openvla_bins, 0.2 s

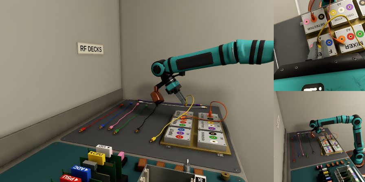R 254 58 940, 55 83 -10, -41 17 -90, 12. Base. Camera 342, -1 -98 -19

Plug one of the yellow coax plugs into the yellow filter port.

128 143 131 127 128 127 1 128 128 128
